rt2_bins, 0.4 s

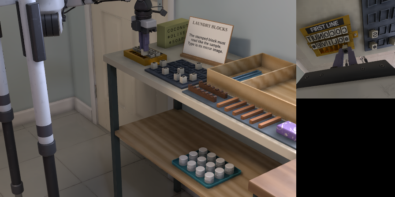R 664 11 67, 0 -1 -100, -8 -100 1, 15. Base. Camera -502 -1459 690, 57 71 -41, 77 -63 -2

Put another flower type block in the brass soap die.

0 128 128 112 128 128 128 255 128 128 128
